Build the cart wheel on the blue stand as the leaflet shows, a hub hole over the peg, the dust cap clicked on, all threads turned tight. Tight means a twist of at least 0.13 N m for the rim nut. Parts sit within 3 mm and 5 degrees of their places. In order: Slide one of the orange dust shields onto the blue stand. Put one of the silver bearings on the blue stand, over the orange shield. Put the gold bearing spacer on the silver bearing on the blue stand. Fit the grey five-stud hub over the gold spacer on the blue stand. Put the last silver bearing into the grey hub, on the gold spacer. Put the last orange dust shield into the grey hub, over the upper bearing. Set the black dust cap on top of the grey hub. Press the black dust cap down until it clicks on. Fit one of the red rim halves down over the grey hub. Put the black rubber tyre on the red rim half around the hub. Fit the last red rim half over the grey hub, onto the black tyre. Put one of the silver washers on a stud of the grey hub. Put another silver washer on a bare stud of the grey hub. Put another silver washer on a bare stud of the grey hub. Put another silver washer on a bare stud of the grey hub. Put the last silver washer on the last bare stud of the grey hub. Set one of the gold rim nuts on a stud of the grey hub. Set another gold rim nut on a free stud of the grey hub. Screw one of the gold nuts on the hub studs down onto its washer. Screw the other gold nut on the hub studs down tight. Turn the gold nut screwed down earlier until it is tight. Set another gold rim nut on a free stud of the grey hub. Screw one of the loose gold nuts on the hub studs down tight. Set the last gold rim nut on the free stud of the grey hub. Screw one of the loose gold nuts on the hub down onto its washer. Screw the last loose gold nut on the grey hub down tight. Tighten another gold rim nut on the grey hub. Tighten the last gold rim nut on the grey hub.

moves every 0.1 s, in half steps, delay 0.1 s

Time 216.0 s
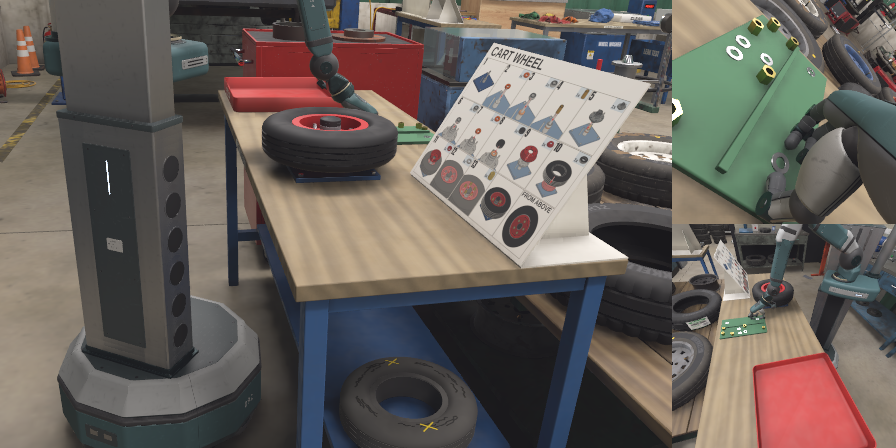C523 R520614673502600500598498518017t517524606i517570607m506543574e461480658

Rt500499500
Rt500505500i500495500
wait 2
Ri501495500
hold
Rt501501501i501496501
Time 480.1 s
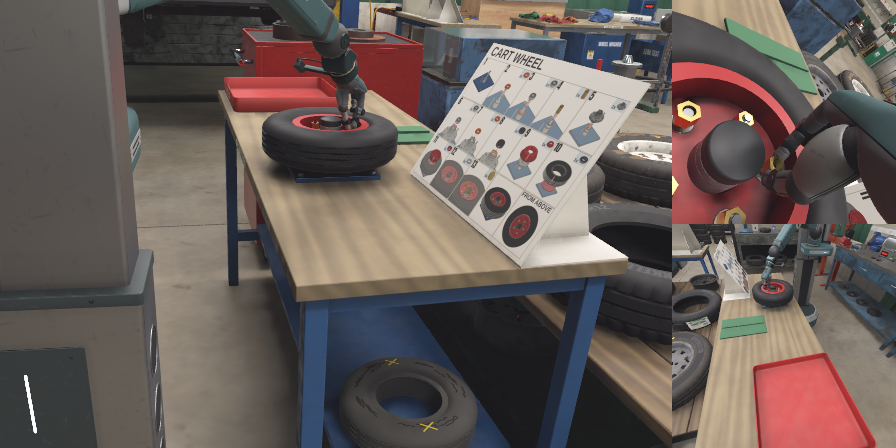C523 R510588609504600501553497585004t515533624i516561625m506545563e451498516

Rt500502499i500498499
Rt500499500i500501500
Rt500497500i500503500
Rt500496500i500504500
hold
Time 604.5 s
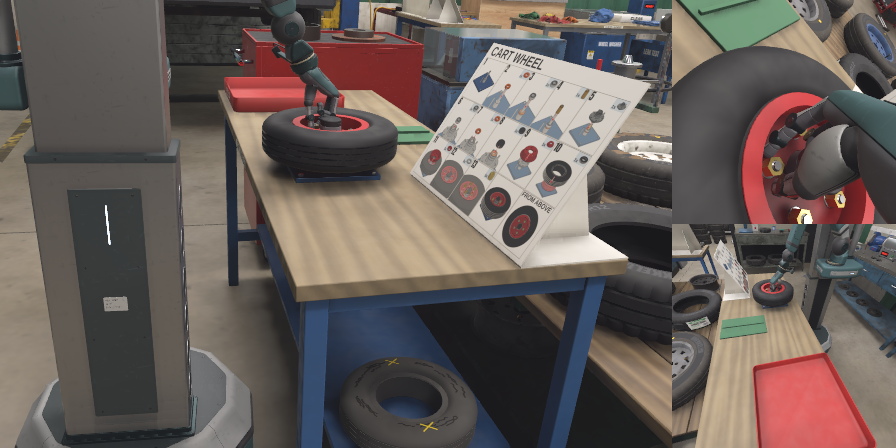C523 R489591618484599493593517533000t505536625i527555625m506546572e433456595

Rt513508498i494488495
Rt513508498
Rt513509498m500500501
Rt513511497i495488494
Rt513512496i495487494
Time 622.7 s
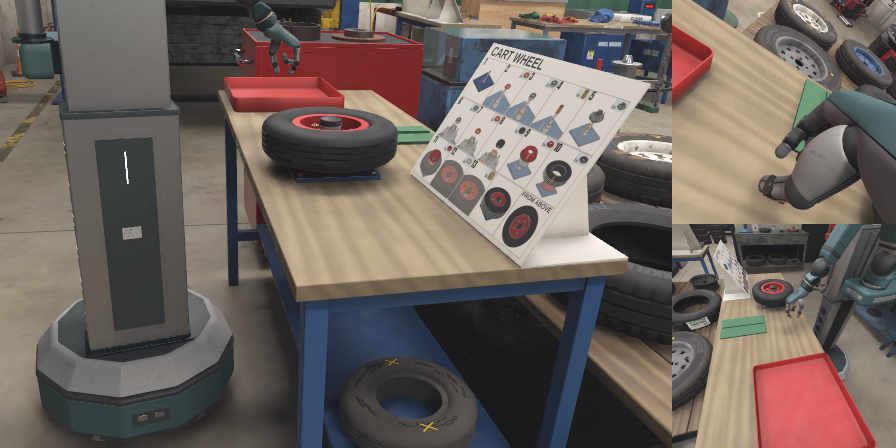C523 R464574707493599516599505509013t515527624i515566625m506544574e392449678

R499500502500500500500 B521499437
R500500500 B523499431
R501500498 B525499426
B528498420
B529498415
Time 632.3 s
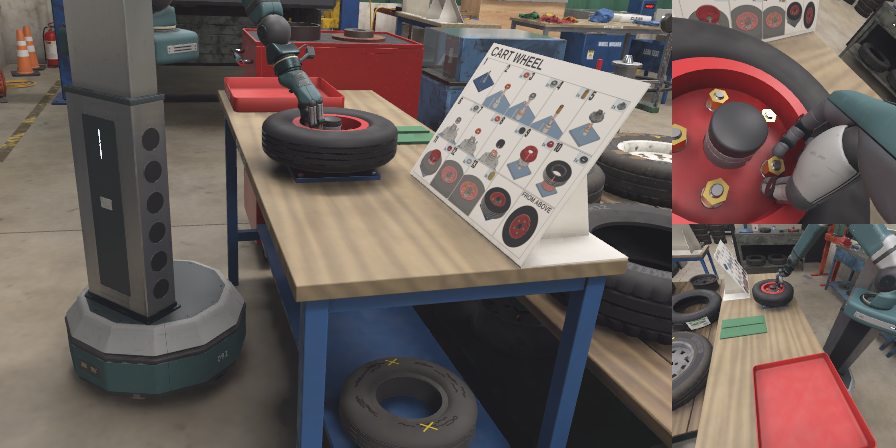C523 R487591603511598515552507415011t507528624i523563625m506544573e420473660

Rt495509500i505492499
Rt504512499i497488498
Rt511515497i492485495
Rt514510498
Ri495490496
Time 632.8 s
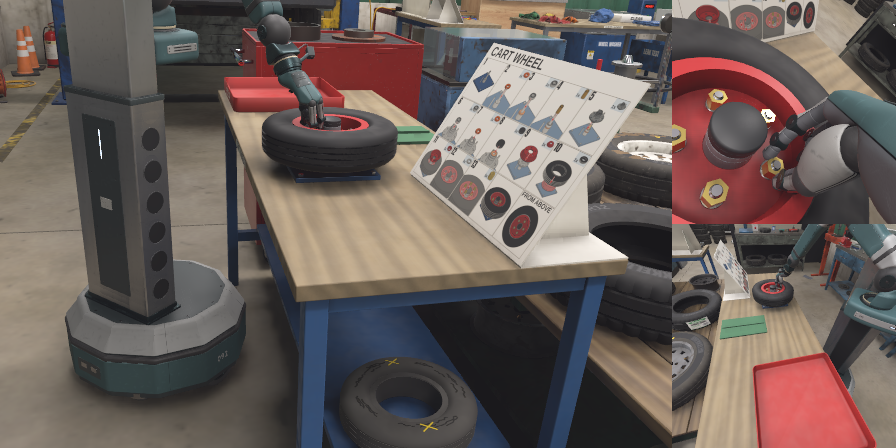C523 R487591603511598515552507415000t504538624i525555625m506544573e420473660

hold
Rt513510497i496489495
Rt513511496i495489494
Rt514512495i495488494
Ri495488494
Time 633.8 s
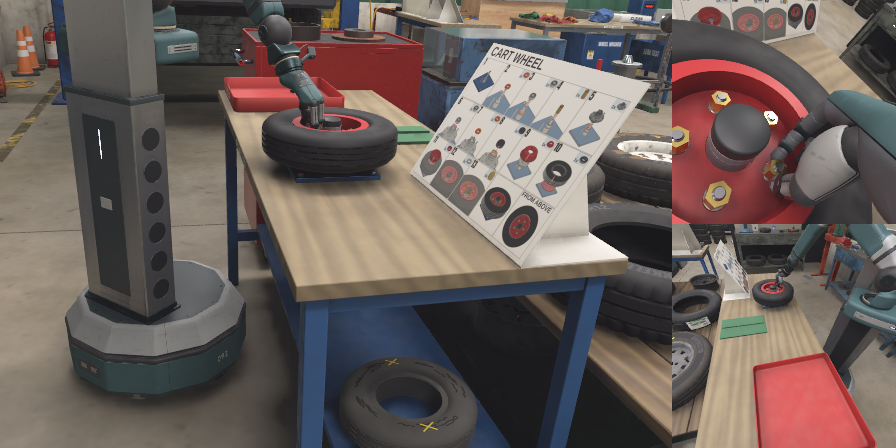C523 R488591603511598515553507415008t512530624i517561626m506544573e420473660

Rt502496500i500504500
Rt493499500i506501500
Rt487503500i511497500
Rt486507500i512494500
Rt492508500i508493499
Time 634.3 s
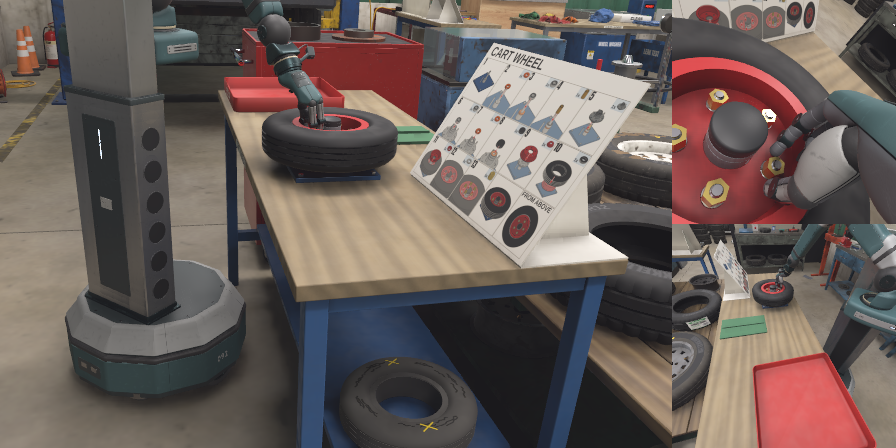C523 R487591603511598515552507415009t505529624i526562626m506544573e420473660

Rt501511499i500490498
Rt509514498i494486496
Rt512515497i492484495
Rt512508499i494490496
Rt512508498
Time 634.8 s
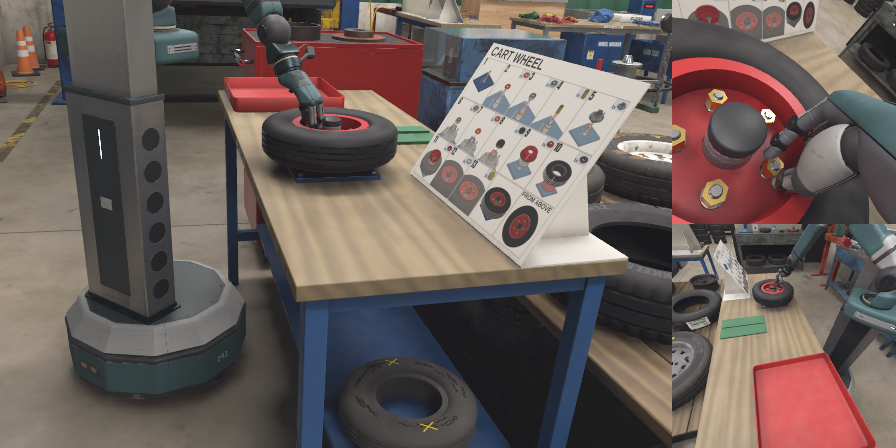C523 R487591603511598515552507415000t505537624i524555625m506544573e420473660

Rt513509497
Rt513510497i496489495
Rt514511496
Rt515512495i496488494
Ri496488494
Rt515513495
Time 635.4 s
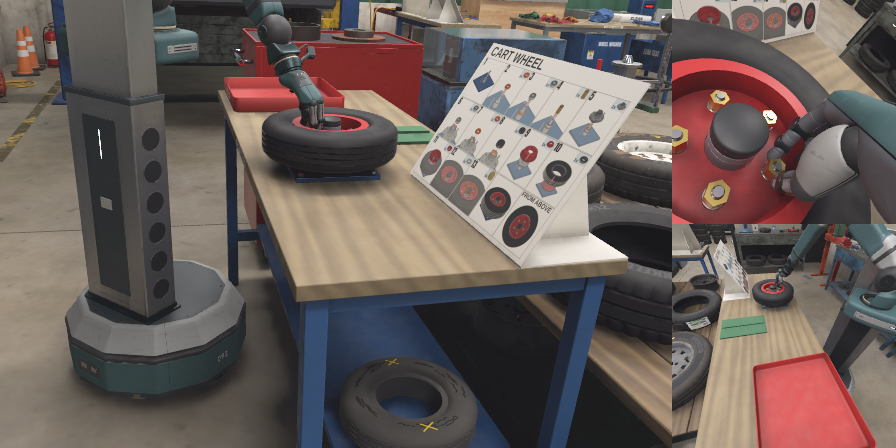C523 R488591603511598515552507415000t505536623i521556625m506544573e420473660

hold
Rt512510497i500490496
Rt512500500i499500499
Rt512493502i498508501
Rt511493502
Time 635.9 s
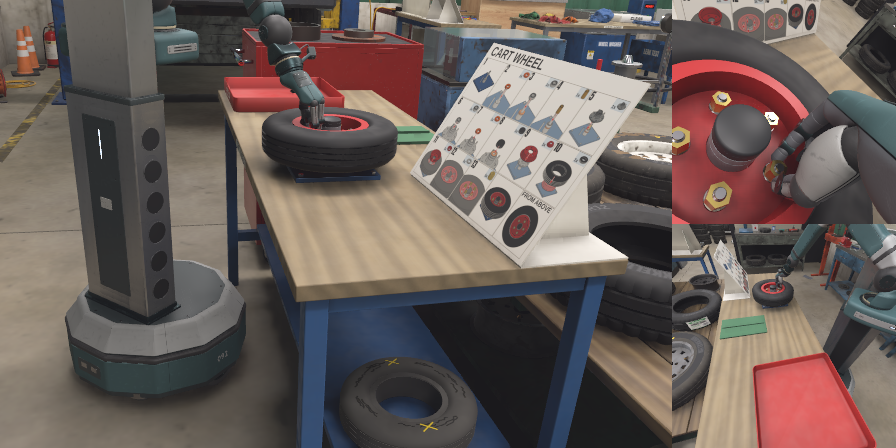C523 R488591603511598515553507415005t507532623i517559625m506544573e420473660

hold
R497500497t500498500i500502500
hold
Rt500501500i499500500
Rt500500501i500501500m500500501
Rt499500500m500500502
hold
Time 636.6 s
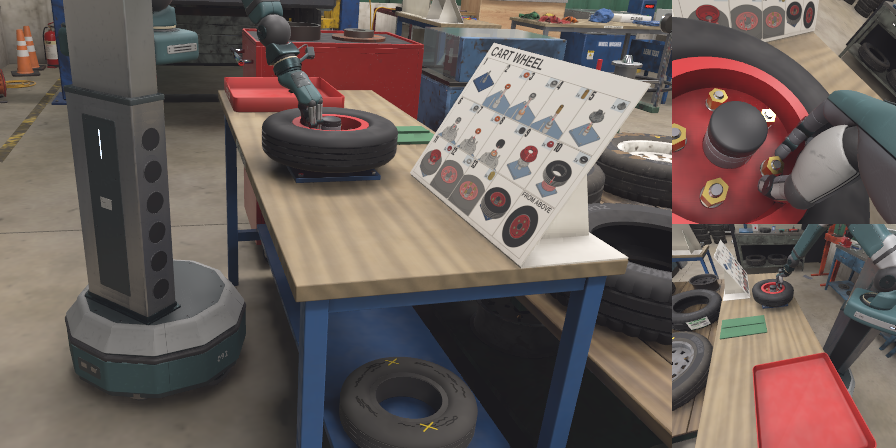C523 R487591603511598515552507415013t516527625i515565625m506544573e420473660

R500492500
R500474500
R502454501
R503438503499498502500
R508436509497492503500
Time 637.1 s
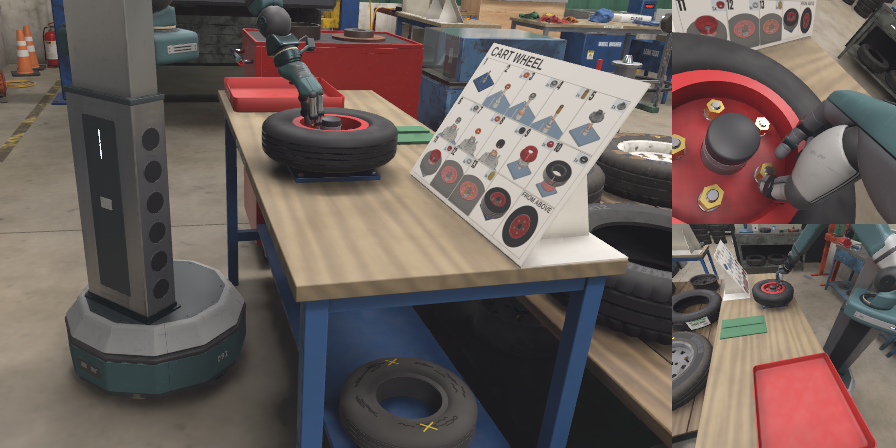C523 R487583603511598515553507415013t515527624i516566625m506544575e418469663

R518444522493482505500
R531460535489474507500
R537474543487468507500
R540486546485466509500
R542496547484464507500
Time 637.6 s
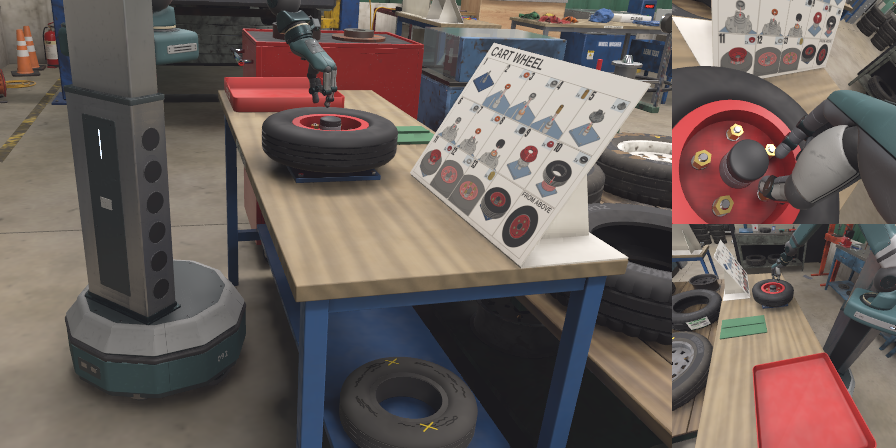C523 R494573611502600507570503429013t515527624i516566625m506544575e418464669

R540506546485466506500
R537518546487468507500
R532526539488472506500
R524532527492480504500
R513532516496490502500
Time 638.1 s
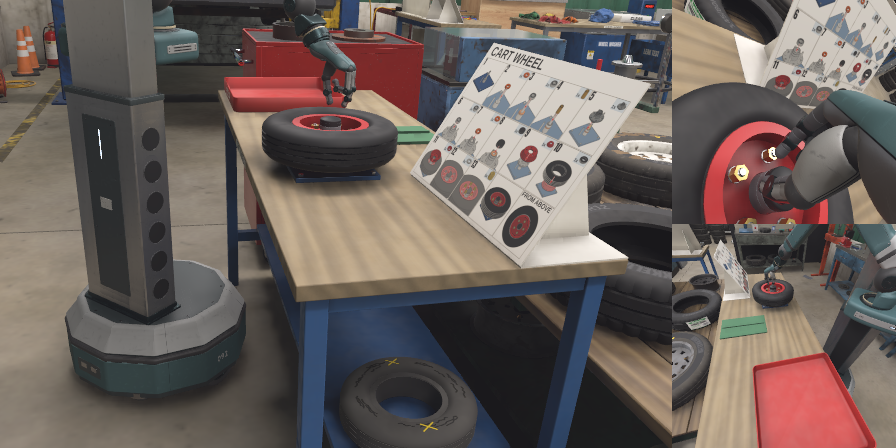C523 R502577620497600496586501448013t515527624i516566625m506544575e422466672

R505518507
hold
hold
hold
R500516500
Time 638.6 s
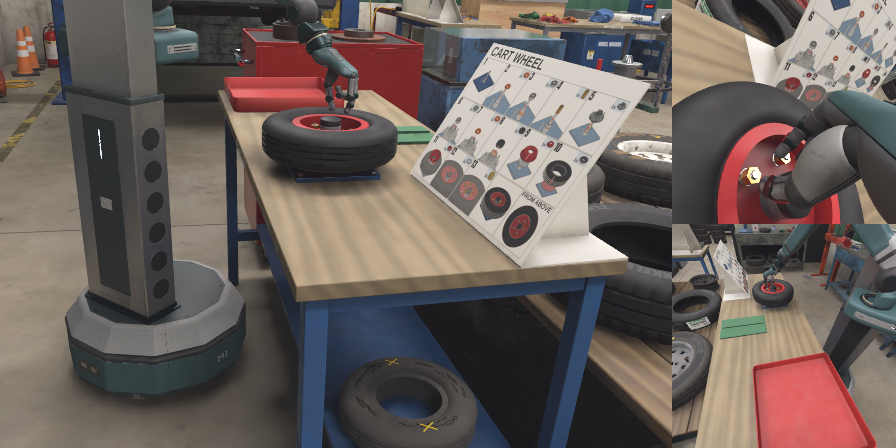C523 R503580621496600495587501451013t515527624i516566625m506544575e424468672

R499534502
R499542502
R500538500
R500530500
R497524500
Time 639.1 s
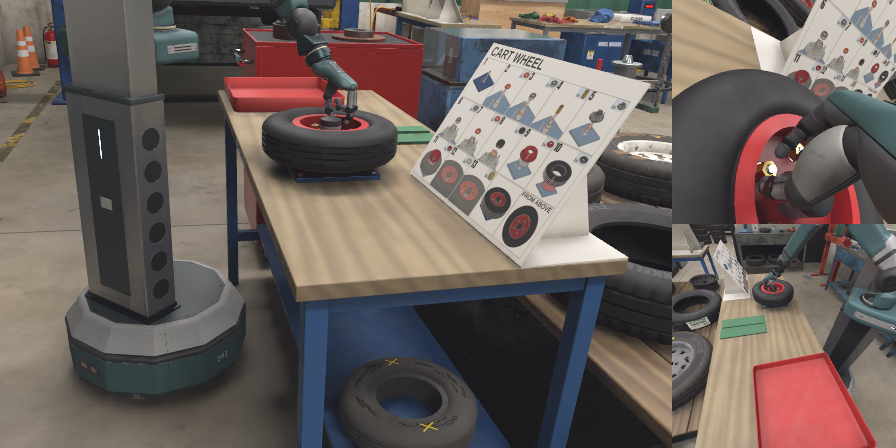C523 R503588621496600495587501451013t515527624i516566625m506544575e427472670

R500512500
R500504500
hold
hold
Rt501505500i500496500
hold
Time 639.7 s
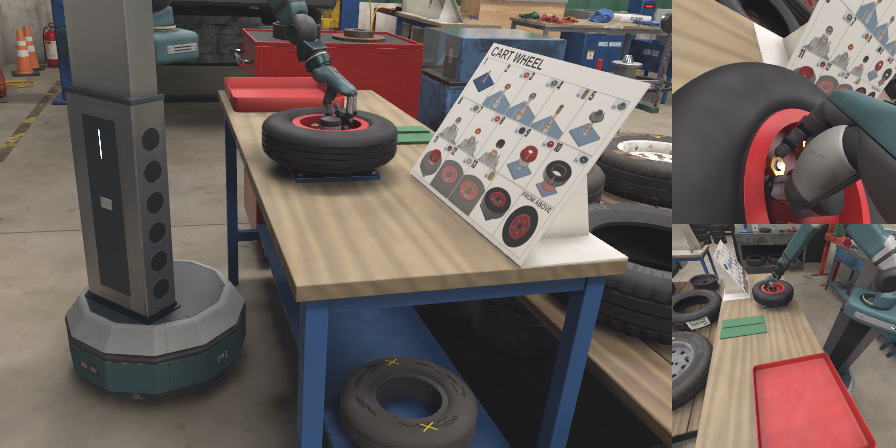C523 R503591621496600495587501451012t515528624i516565625m506544575e428474669

Rt500504500i500495500
Rt500504500i500495500
Rt500501499i500497499
Rt501507498i501492497m500500498
Rt501513496i502487495m500500497
Rt501515496i502486495
Ri502486495m500500497
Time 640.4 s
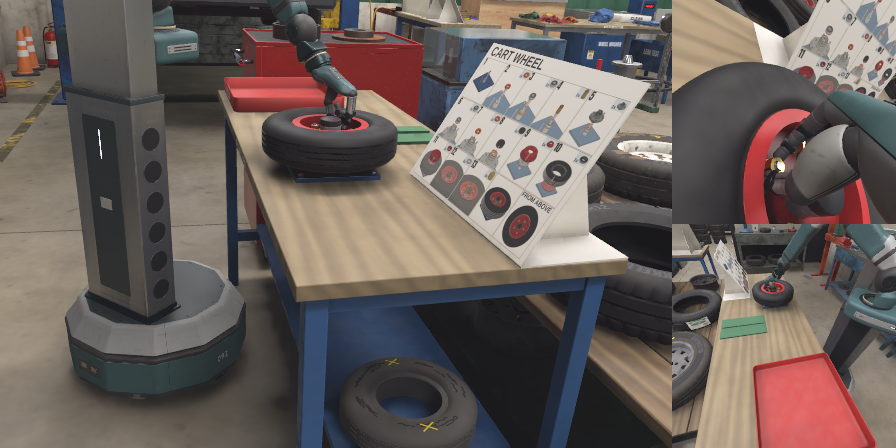C523 R503591621496600495587501451005t516533624i516561625m506544572e428474669

Rm500500497
Rm500500497
Rm500500497
hold
Rm500500497
hold
Rm500500497
hold
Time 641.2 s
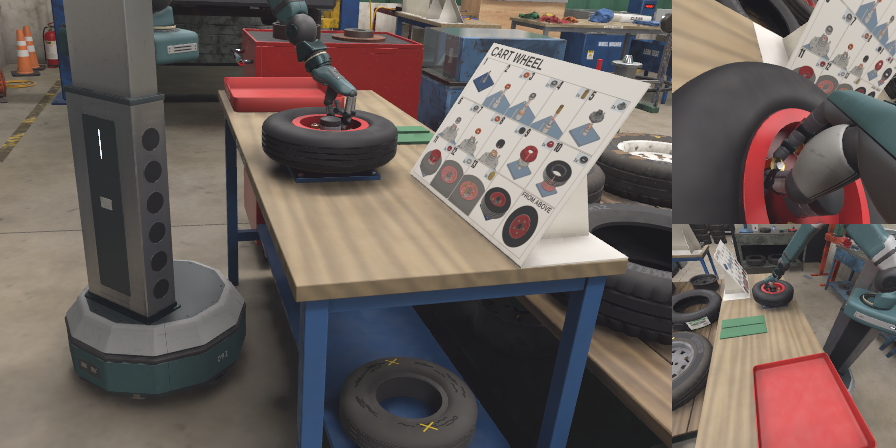C523 R503591621496600495587501450005t516533624i516561625m506544565e428474669

Rm500500497
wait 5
Rt501508497i502492497m500500501
Rt500496500i500504500m500500502
Rt498495500i501505500m500500503
Rt494497500i505503500m500500503
Rt489501500i510499500m500500503
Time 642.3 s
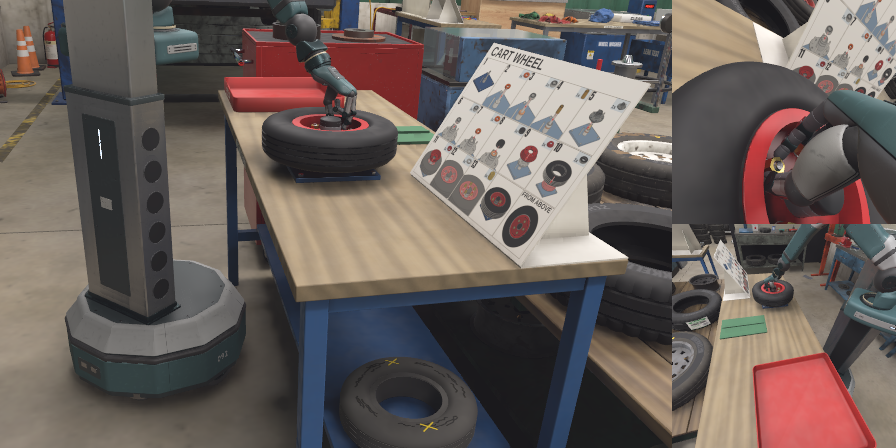C523 R503591621496600495587501450009t516530624i516563625m507544565e428474669

Rt488505500i512495500
Rt491507500i508494500m500500502
Rt500510500i501491499
Rt508514498i495487496
Rt512516497i493484495m500500501
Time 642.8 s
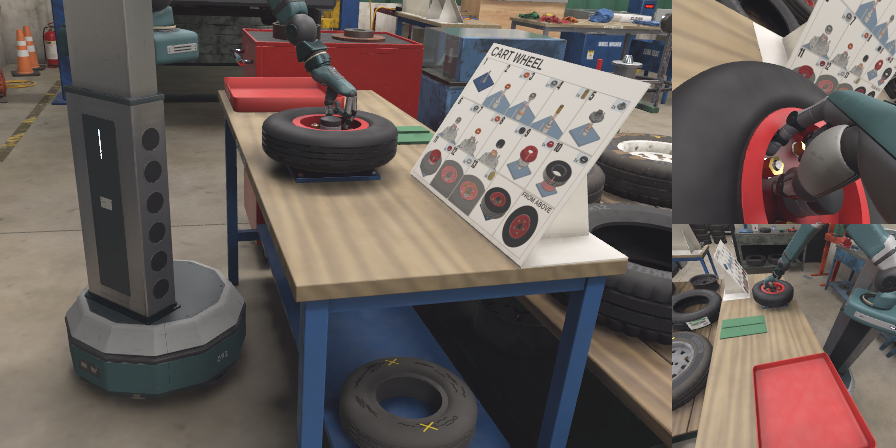C523 R503591621496600495587501450000t504537624i527556624m506544568e428474669

Rt513509498i495490496
Rt513510498
Rt514511497i496490495
Rt514512496i496489495
Rt514513495
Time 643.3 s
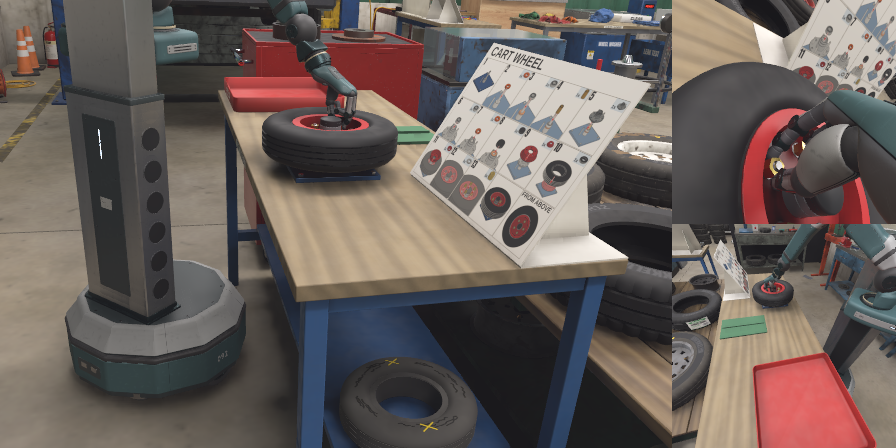C523 R503591621496600495587501451000t505537624i523556625m506544569e428474669

Rt515514495i496488495m500500501
Rt515515494
hold
hold
Rt511498501i497504501
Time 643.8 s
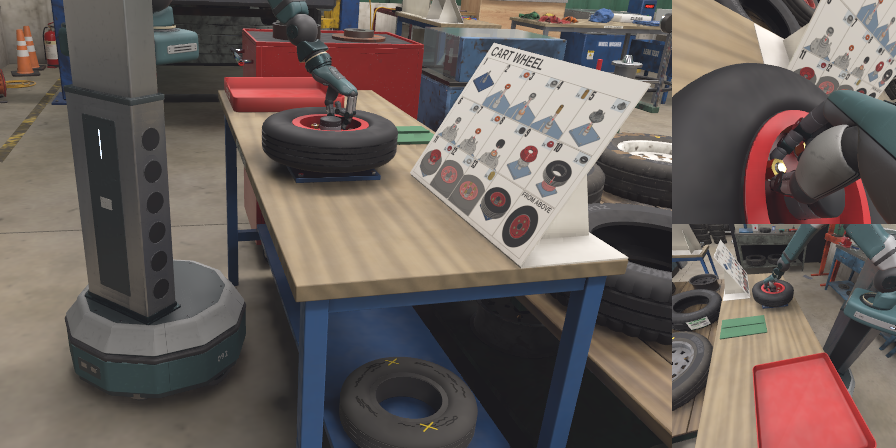C523 R503591622496600495587501451001t506534623i518557625m506544570e428474669

Rt512495501i497508501
Rt510495501i497508500
Rt501498499i502504499
Rt492500500i508500500
Rt487504500i512496500
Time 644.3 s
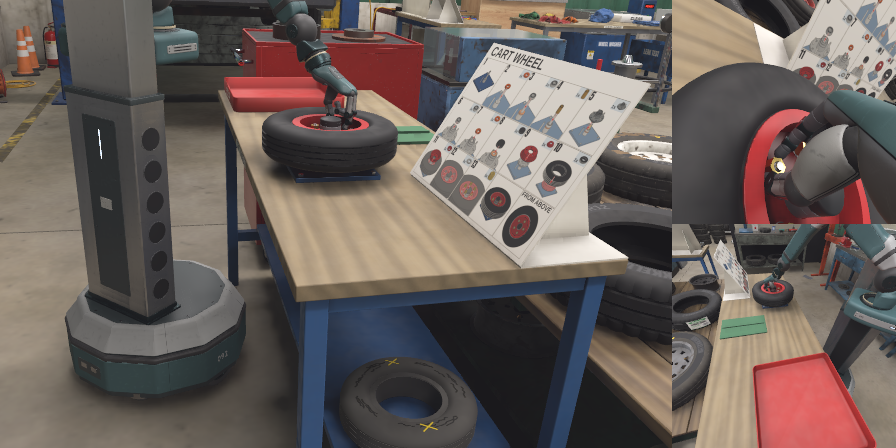C523 R503591621496600495587501451011t515529624i517565625m507544570e428474669

Rt488506500i511494500
Rt495508500i505492499
Rt505512498i498489497
Rt511516497i493485495
Rt514511498i494488496
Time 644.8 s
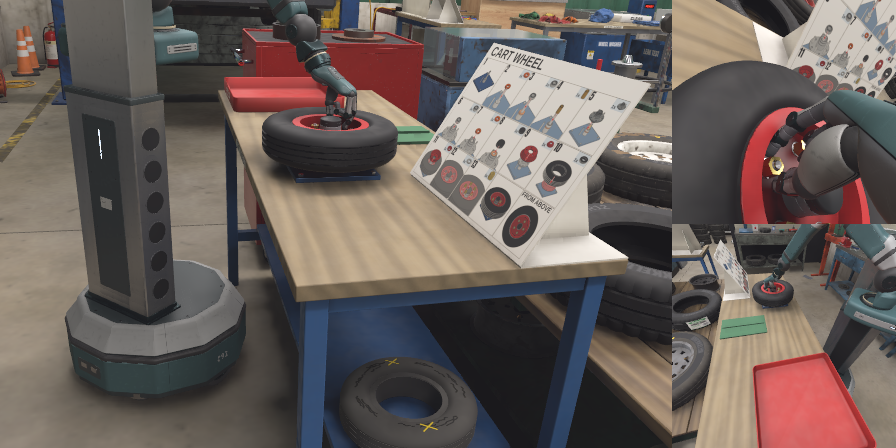C523 R503591621496600495587501450000t505538624i527555624m507544570e428474669

Ri495490496
Rt513511497
Rt513512496i496489495
Rt513513495i495488494
Rt513514494
Rt514515494
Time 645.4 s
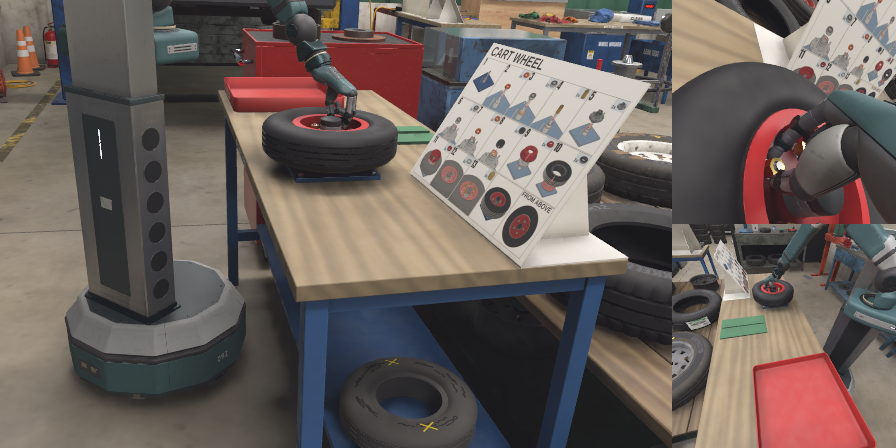C523 R503591621496600495587501451001t507535624i520557624m507544570e428474669

Ri498487495
Rt514517495
Rt510516495
Rt510509497i500493497
Rt510499500i498503500
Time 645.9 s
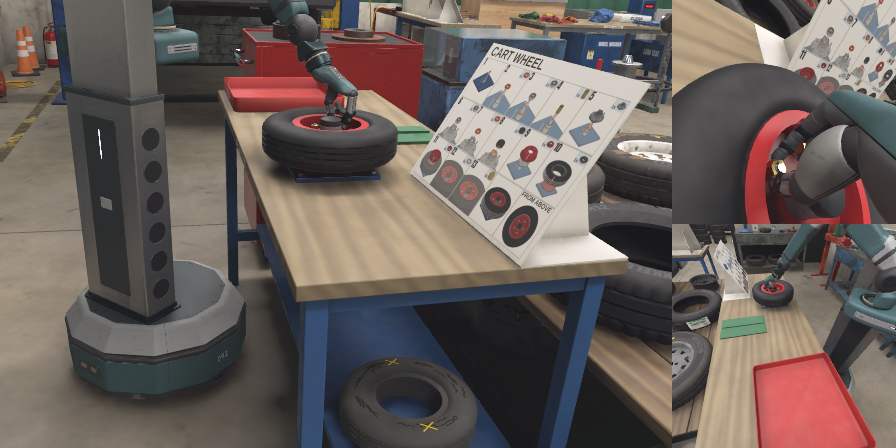C523 R503591622496600495587501451003t507534623i517558625m507544570e428474669

Rt511494501i498508501
hold
Rt504498500i499504500
Rt500499500
hold
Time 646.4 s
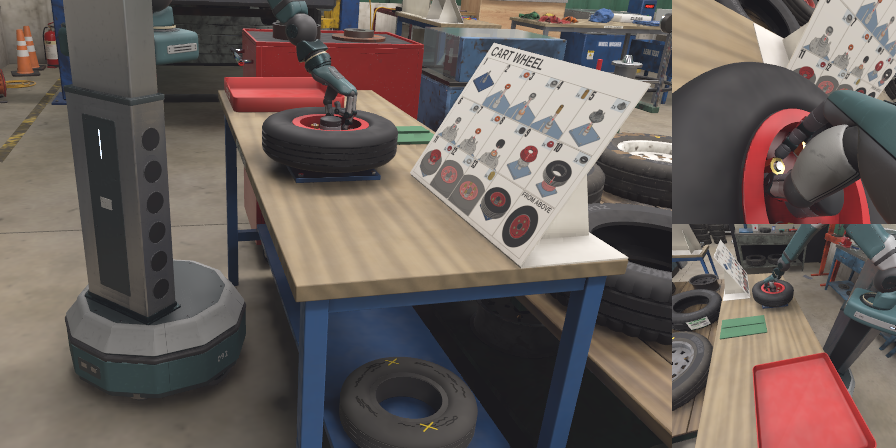C523 R503591621496600495587501451012t517528624i515565625m507544570e428474669

hold
Rt499500500m500500502
hold
Rt499497500i500503500m500500502
R500486500t499485500i500515500m500500502
R500468500t499477500i499523500
R500440500i500520500
R497418500m500499501
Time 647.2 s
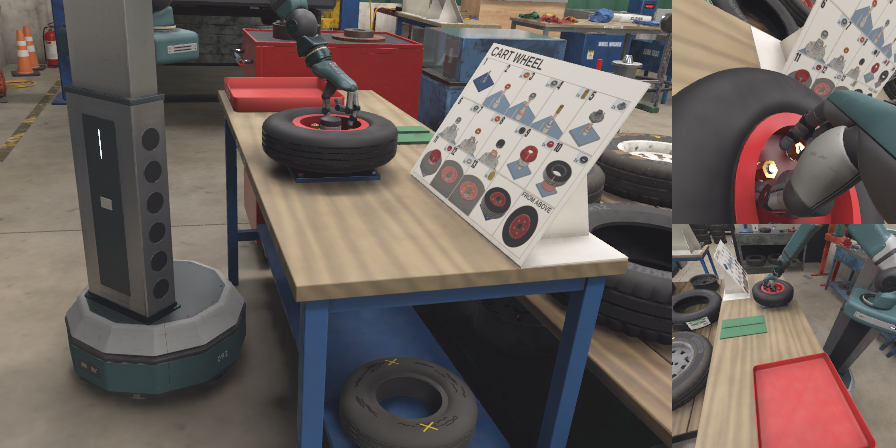C523 R503585621496600495587501451041t515509624i514586625m507544573e426470671

R485408506500502500500
R464410512501504498500
R441424519501508498500
R421440524504510498500
R413452527504512498500
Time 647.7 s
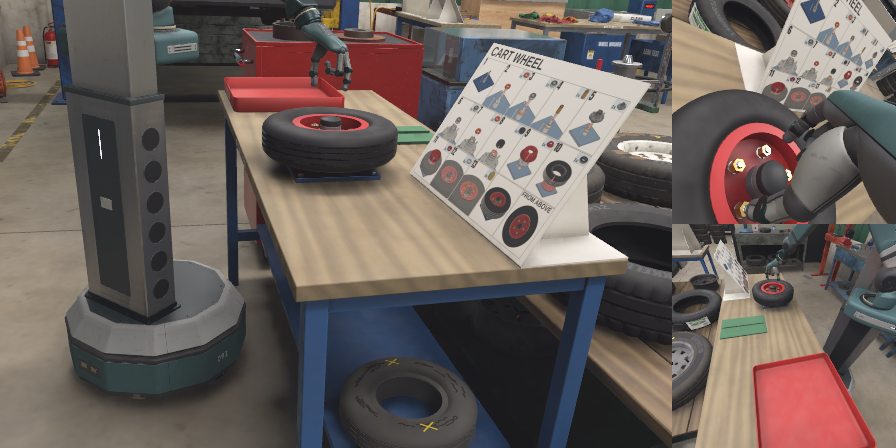C523 R494565624498600496585499447047t515504624i515589625m507543574e415458677

R410454528504512498500
R413458527504512498500
R419460524504512498500
R435470519503510500500
R453478513503506500500
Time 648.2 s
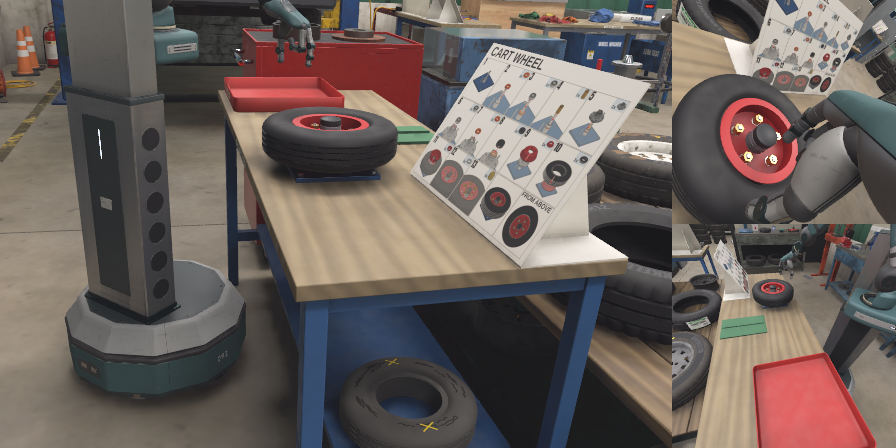C523 R472554632501600499579499438047t515504624i515589625m507543574e394444689

R474488507502504501500
hold
hold
hold
hold
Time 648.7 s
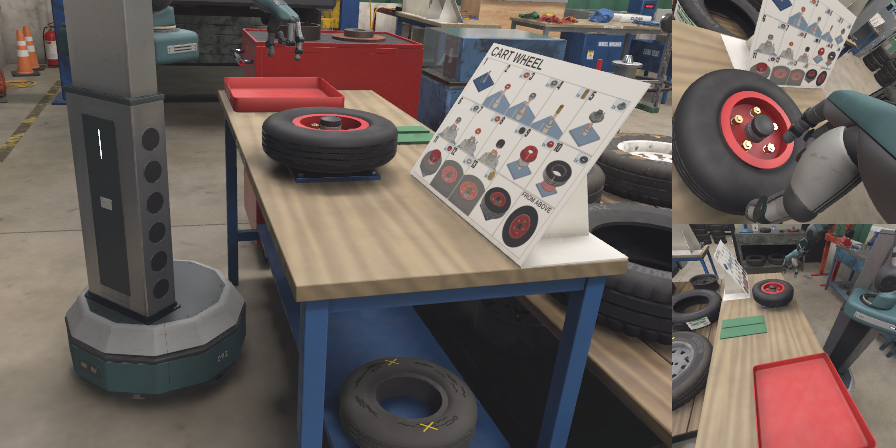C523 R468552633500600499578500437047t515504624i515589625m507543574e391443691

hold
hold
hold
hold
hold
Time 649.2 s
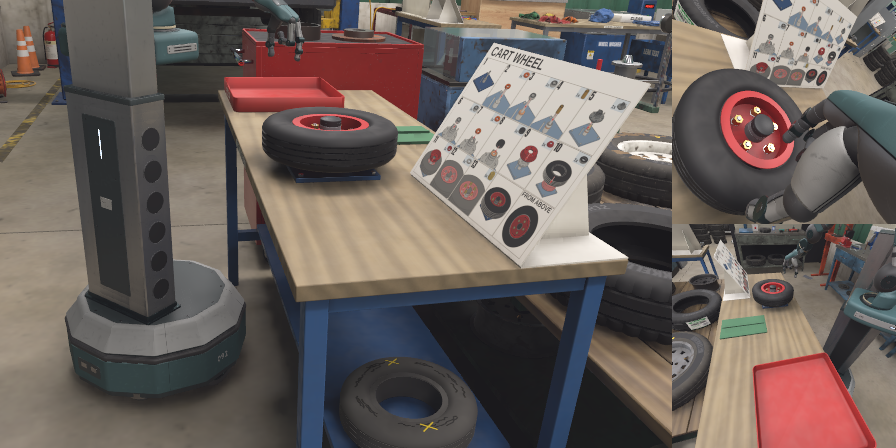C523 R468552633500600499578500437047t515504624i515589625m507543574e391443691

hold
hold
hold
hold
hold
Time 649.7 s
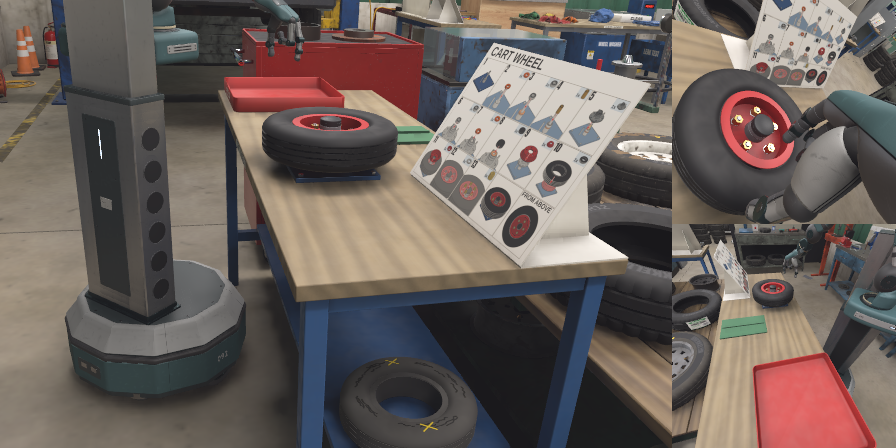C523 R468552633500600499578500437047t515504624i515589625m507543574e391443691

done
